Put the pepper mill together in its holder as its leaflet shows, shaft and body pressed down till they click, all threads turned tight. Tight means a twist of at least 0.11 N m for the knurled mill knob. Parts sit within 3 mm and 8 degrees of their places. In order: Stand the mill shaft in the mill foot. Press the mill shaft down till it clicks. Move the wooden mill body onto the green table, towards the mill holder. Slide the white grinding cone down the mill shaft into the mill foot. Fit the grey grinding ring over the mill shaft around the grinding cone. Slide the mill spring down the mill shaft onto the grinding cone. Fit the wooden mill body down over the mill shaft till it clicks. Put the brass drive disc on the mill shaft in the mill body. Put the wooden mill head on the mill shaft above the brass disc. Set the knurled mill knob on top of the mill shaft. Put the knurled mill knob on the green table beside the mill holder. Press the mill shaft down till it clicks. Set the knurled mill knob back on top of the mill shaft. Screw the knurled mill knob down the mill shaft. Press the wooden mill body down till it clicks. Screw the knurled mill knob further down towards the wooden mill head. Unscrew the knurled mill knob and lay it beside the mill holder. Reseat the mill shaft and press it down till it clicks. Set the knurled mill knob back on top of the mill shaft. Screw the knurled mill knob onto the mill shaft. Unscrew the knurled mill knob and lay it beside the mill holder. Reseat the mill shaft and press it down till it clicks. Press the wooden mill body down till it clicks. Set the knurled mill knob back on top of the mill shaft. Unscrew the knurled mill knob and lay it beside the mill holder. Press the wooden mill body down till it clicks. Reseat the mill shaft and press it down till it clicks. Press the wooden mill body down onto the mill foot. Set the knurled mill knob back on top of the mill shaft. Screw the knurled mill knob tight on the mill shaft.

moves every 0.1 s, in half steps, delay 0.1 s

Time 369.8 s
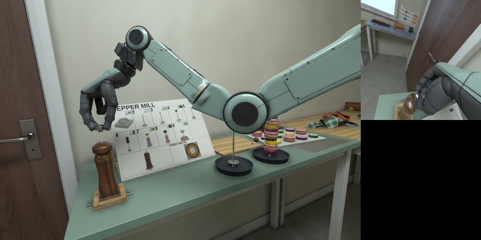C511 R441525372497598479402500518017t519535648i531571649m508572649r487552567e539519359

hold
hold
hold
hold
R497506500
R497514500
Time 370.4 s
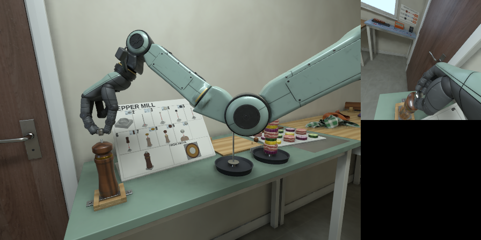C511 R441526372496598479402500518017t519535648i531571649m508572649r487552567e540520359

R497516500
R498512501
R500508500
R500506500
hold
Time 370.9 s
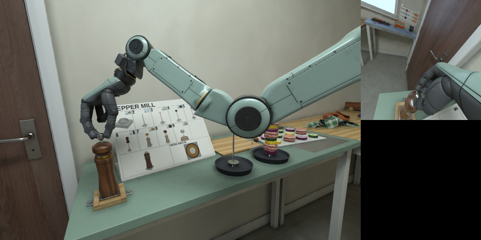C511 R440530372497598479402500518017t519535648i531571649m508572649r487552567e540521358

hold
R500500500
hold
hold
Rt502508498
Rt501504499i499498499m500498499
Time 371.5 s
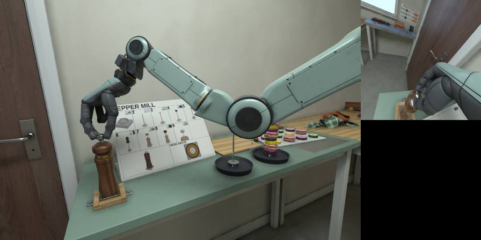C511 R440530372497598479402500518017t519535648i531571649m508572649r487552567e541521358

Rt499500500i500501500m500501500
Rt499500500
Rt500499500i500501500m500501500
Ri500501500m500501500
Rt500499500i500502500m500502500
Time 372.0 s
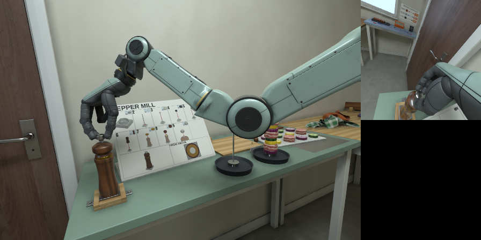C511 R440530372496598479402500518021t519533649i531573649m508573649r487552567e541521358

Rt500496500i500504500m500505500
Rt500495500m500504500
Rt500497500i500503500m500503500r500500501
Rt501500500i500504500m500503500r500498505
Rt501503500r500498506
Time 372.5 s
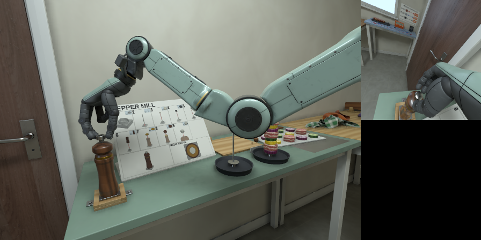C511 R440530372496598479402500518030t519529649i531577649m508578649r487552567e541521358

Rr500499506
Rt500502500r500499507
Rr500499506
Ri500501500m500501500r500498505
Rt500497500i500504500m500504500
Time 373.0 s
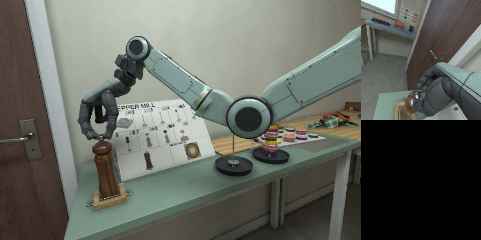C511 R440530372496598479402500518030t520532649i531580649m508580649r487549578e541521358

hold
Rt500497500
hold
R502500499503488503500
R502500499508470506500
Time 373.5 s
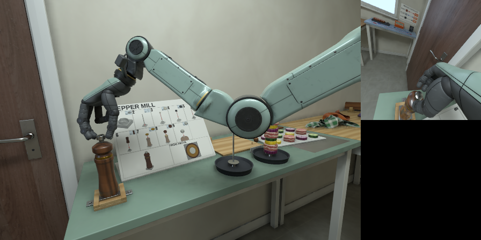C511 R440530372496598479402500518036t519528649i531584649m509584649r487548580e541521358

R502500499511454507500
R502500499512444505500
R502502499512440505500
R500500497512440505500
R500500497511440504500
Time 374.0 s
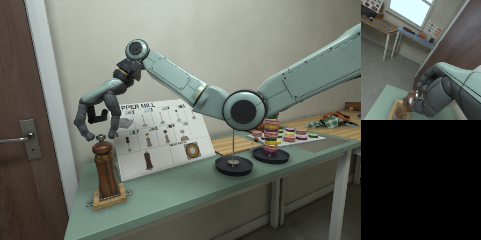C511 R440530372498599489404495473037t519528649i531584649m508584649r487548580e539516362

R502500499510438502500
R502500499511444501500
R502500499510452499500
R502498499506468500500
hold
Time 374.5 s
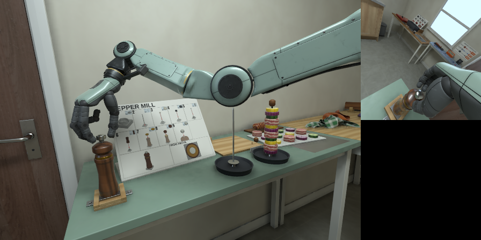C511 R441531372500600500434500425037t519528649i531584649m508584649r487548580e532499366

R500500500500498500500
hold
hold
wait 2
R500502500
hold
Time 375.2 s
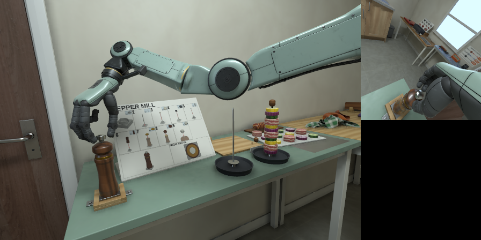C511 R441531371500600500437500423037t519528649i531584649m508584649r487548580e532498366

R500502500
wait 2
Rt500502500m500499500
R500500503t500503500i500497500m500497500
Rt500504499i500500501m500499500
Rt500501500
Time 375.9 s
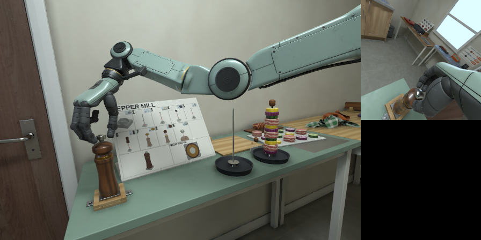C511 R441531372500600500436500423032t520532648i531583650m508582649r487548580e532498367

Rt500501500i500498500m500499500
Rt500502500
Rt500500501m500499500
Rt500502500
Rt500501500i500499500m500499500
Rt500504500i500496500m500496500
Rt500505500i500496500
Ri500495500m500496500
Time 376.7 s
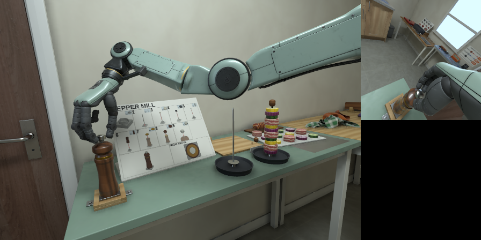C511 R441531372500600500436500423025t520534649i531579650m508579649r487548580e532498367

Rt500505500i500495500m500496500
Rt500504500i500495500m500496500
Rt500499500i500501500m500496500
Rt500503499i500498500m500499500
Rt501509498i499496499m500498499r500501498
Rt501511497i499494498r500500496
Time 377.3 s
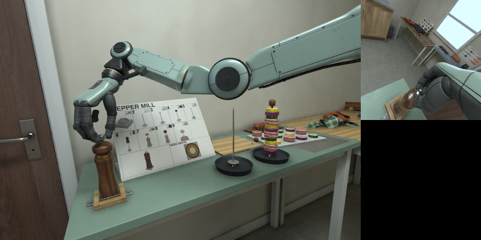C511 R441531372500600500436500423018t520538649i531575650m508575650r487548579e532498367

Rm499497498
Rt501510497i499494498m499495498r500500496
R500498500r500500497
Rr500500497
Rr500501497
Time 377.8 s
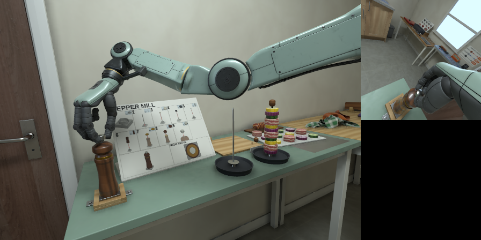C511 R441531372500600500437500423016t520539649i531574650m508574649r487548573e532498367

hold
Rr500501497
hold
R500496500r500501497
hold
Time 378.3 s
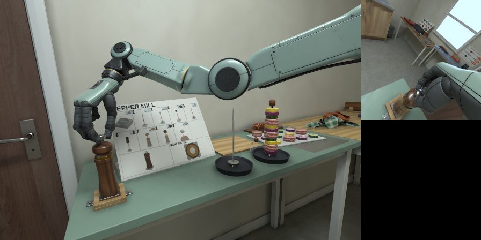C511 R441531372500600500437500423016t520539649i531574650m508574649r487550569e532498367

hold
R500494500t501511497i499493498r500501499
R500492500t501512497
R502492499
R502494499
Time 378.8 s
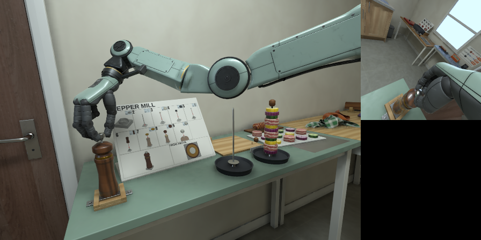C511 R441530372500600500436500423016t520539649i531574650m508574649r487551567e532497367

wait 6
R500502500
hold
R500500500
hold
hold
R500500500
R500502500
R500504500
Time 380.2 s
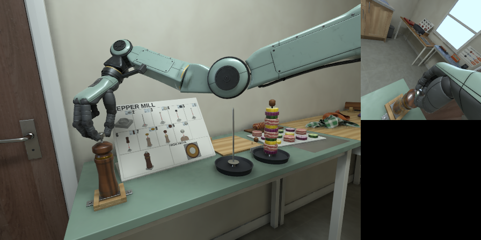C511 R441530372500600500436500423016t520539649i531574650m508574649r487551567e532497367

R500506500
hold
R500502500
hold
hold
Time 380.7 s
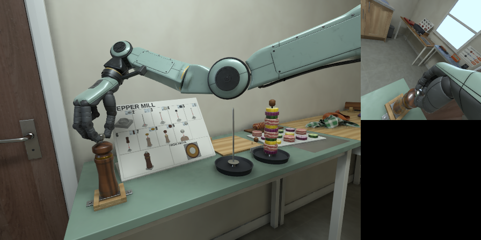C511 R441531372500600500436500423016t520539649i531574650m508574649r487551567e532498367

R500500500
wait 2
Rt500509498i499494499m500496499
Rt500503500i500498500m500499500
Rt500499500i500501500m500501500
hold
Rt500500499i500501499
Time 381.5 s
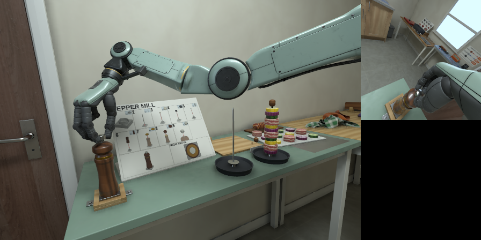C511 R441531372500600500436500423020t519537649i531576650m508576650r487551567e532498367

Rt500500499i500501500m500501500
Rt500498500i500503500m500503500
Rt500492500i500507500m500507500r500499503
Rt500492500r500497507
Rt500495500r500498509
Rr500498507
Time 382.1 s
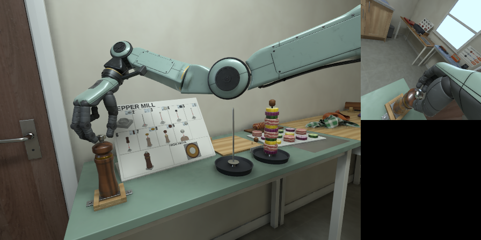C511 R440531372500600500436500423034t519530649i531583650m508582650r487549574e532498367

Rr500500505
Rr500500503
Rr500500502
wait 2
Rt500504500i499497500m500497500
Rt500505500i499495500m500495500
Rt500505500
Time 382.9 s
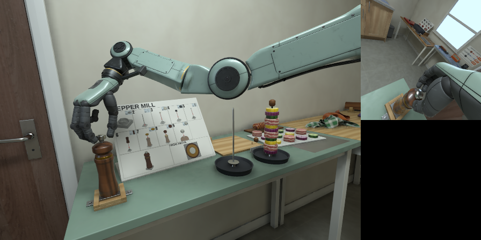C511 R441531372500600500436500423031t519531649i531582650m508581650r487548579e532498367

Rt500505500i500495500m500495500
Rt500504500i500495500m500495500
Rt500504500i500495500
Rt500499500i500499500m500495500
Rt500501500i500499500m501500500
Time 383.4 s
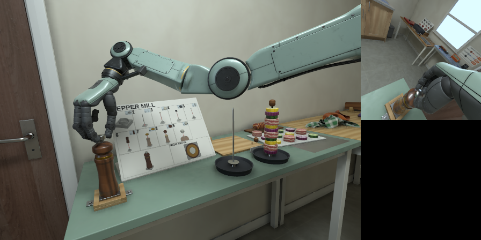C511 R440531372500600500436500423020t519536649i531575650m508574650r487548579e532498367

Rr500500499
Rt500502499
hold
hold
Rr500500499
Rt500502500m499499499
Ri500498499r500501498
hold
Rm500499500
Rr500500499
Rt501503499
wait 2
R502502499
hold
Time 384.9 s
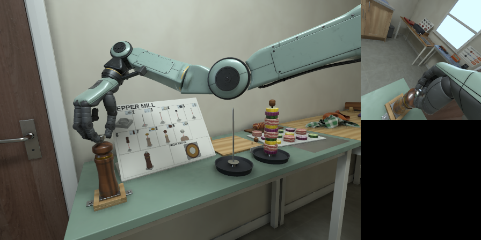C511 R441531372500600500436500423019t520537648i531575650m508575650r487549576e532498367

R500502500
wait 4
Rt500501500i500499500
Rt500499500i500499500m500499500
Ri500501500m500501500
Rt500499500
Rt500499500i500502500m500502500
Ri500502500m500502500
Rt500497500i500504500m500504500
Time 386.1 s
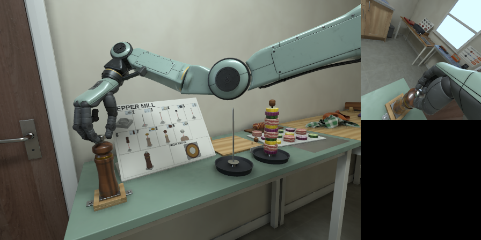C511 R441531372500600500436500423022t520536648i531577650m508576650r487549576e532498367

Rm500504500r500500502
Rr500499503
Rt500499500
Rt500499500r500500502
hold
Rr500500501
hold
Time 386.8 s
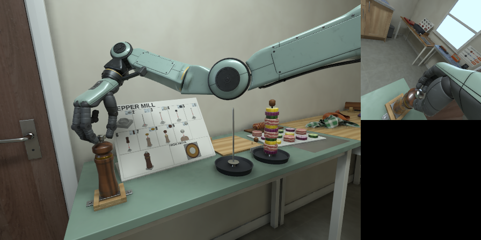C511 R441531372500600500436500423029t519532648i531580650m508580650r487548580e532498367

hold
R500502500
R500504500
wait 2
R502496499
R502494499
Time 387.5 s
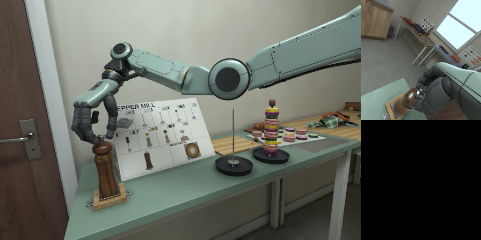C511 R441531372500600500436500423029t519532648i531580650m508580650r487548580e532498367

R500496500
hold
hold
Rt500501500i500498500m500498500
Rt500504500i500495500m500495500
hold
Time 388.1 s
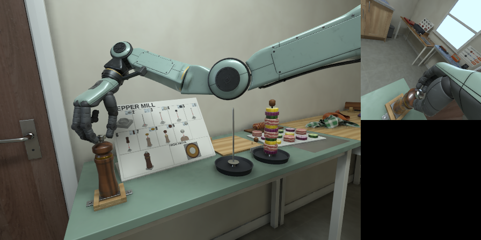C511 R441531372500600500436500423027t519533648i531579650m508579650r487548580e532498367

Rt500504500i500495500m500495500
Rt500503500i500495500m500495500
Rt500500501i500495500m501500500
Rt500500499i499500500m500500499
Rt500500499r500500499
hold
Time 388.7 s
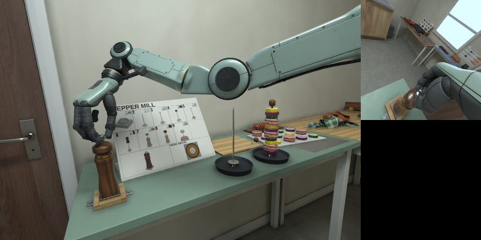C511 R441531372500600500436500423020t519536649i531574651m508575650r487548580e532498367

Rr500500498
hold
Rt500502500i500498499m500499500
Rt501506499i500497499m500497499r500501497
Ri500497499r500500496
Rt501506499i499496499m500496499
Rt500507499r500500497
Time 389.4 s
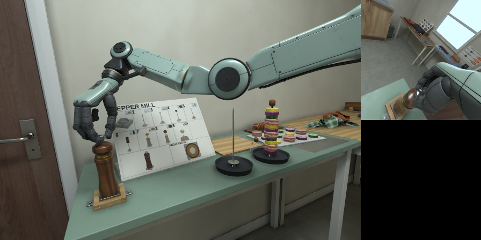C511 R441531372500600500436500423018t520537648i531574650m508574649r487549575e532498367

Rt501508498i499495498m500495498r500501497
Rr500501497
R501496502t501509497i499494498m500495498r500501497
R501492502t501509498r500501497
R500490500t501510498
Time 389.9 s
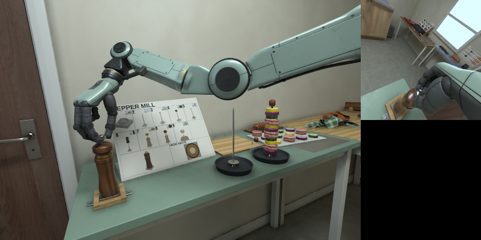C511 R441531372500600500437500423017t520538648i531574649m508574649r487550570e532498367

R500490500t501512497i499493498m500494498r500501498
Rt501513496m499493497r500502499
Rt501514496i499492498
hold
Rt501513496
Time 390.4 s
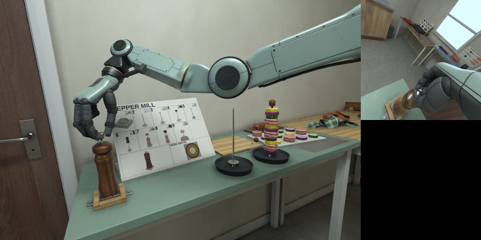C511 R441530372500600500436500423016t520539648i531573650m507573649r487552568e532497367

R500500500
hold
hold
hold
R500502500
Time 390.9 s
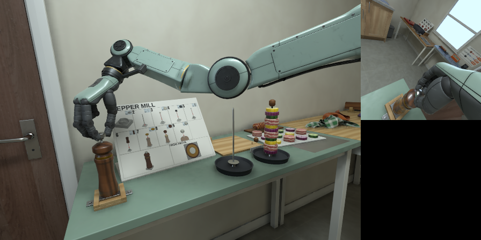C511 R441530372500600500436500423016t520539648i531573650m507573649r487552568e532497367

R500504500
R500504500
R500504500
R500504500
hold
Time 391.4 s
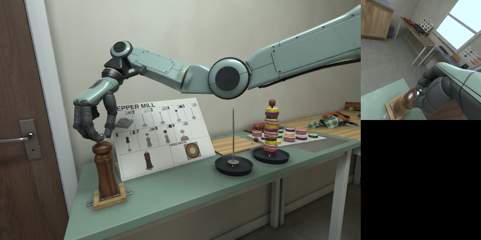C511 R441531372500600500436500423016t520539648i531573650m507573649r487552568e532498367

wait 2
Rt500507498i499496499m500497499
Rt501500500i500499500m500499500
Rt500499500i500501500m500501500
hold
Rt500500499i500501500m500501500
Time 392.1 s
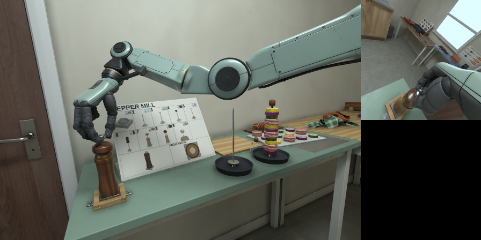C511 R440531372500600500436500423019t520537648i531575650m507574650r487552568e532498367

Rt500499500i500501500m500501500
Rt500496500i500504500m500504500
Ri500504499m500504499
Rt500498500i500503500r500500501
Rt500499500i500502500m500502500r500498505
Rr500499506
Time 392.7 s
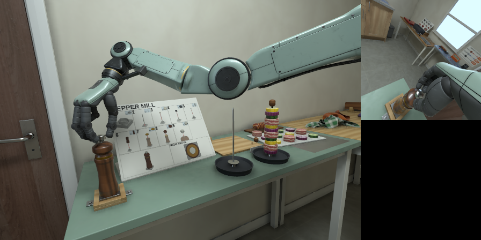C511 R441531372500600500436500423027t520533648i531580650m507579649r487552569e532498367

Rm501501501r500499506
Rr500499506
Rr500498505
Rr500498504
Rt500502501i500496500m500497500
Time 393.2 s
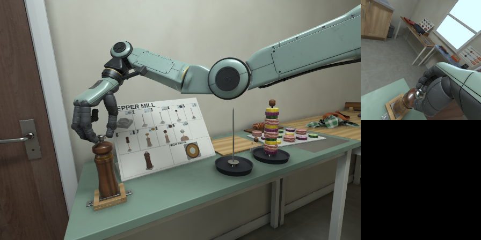C511 R441531372500600500436500423028t520533648i531580650m508580650r487549578e532498367

Rt500503501i500495500m500495500
Rt500504500i500495500m500495500r500500501
Rt500505500i500495500m500495500
Rt500505500i500495500m500495500
Rt500500499i499499500m500499500
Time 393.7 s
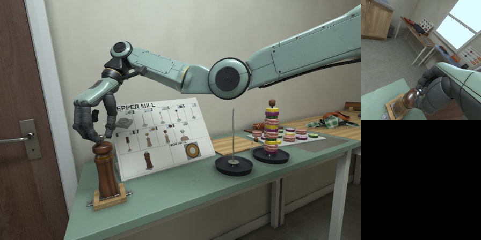C511 R441531372500600500436500423019t520537649i531574650m508575650r487548580e532498367

Rt500500499r500500499
Rr500500498
Rt500501500
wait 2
Rt500505499i500497499m500498499r500500499
Rt500507498i500496498m500496498r500500496
hold
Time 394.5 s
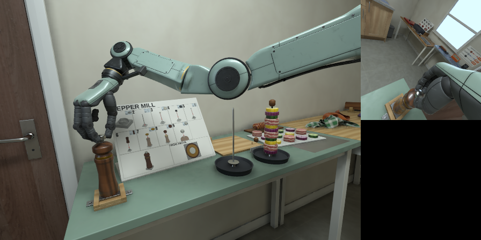C511 R441531372500600500436500423019t520537649i531574650m508575650r487548577e532498367

Rt501507499i499496499r500500497
R500500500m499496499r500500497
R500502500r500501497
R500504500r500501497
Rt500507498r500501497
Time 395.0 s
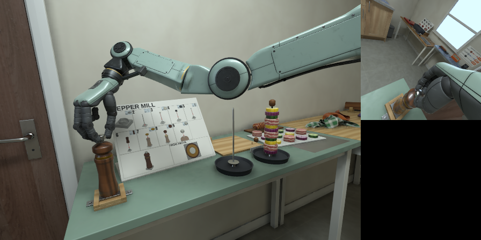C511 R441531372500600500437500423017t520538649i530574650m508574650r487549571e532498367

R500506500
Ri500496499r500501497
R500506500
hold
Rr500501499
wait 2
Rt500503499i500498499m500498499
Rt500500501i500499500m500499500r500499500
Rt500499500i500501500m500501500
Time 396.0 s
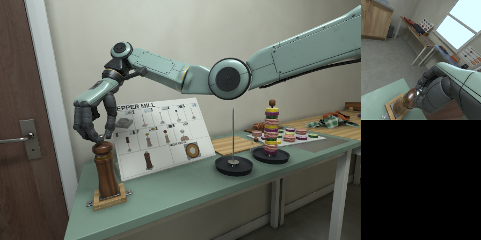C511 R441531372500600500436500423017t519538648i531574650m508574650r487551567e532498367

hold
Rt500499499i500502500m500502500
Ri500502500m500502500
Rt500495500i500505500m500505500
Rt500496500i500505500r500500502
Rr500499506
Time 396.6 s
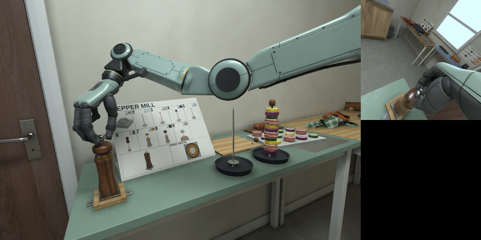C511 R441532372500600500436500423025t519534648i531578650m508578650r487550567e532498367

Rr500499506
Rr500499507
Ri499500500r500499507
hold
hold
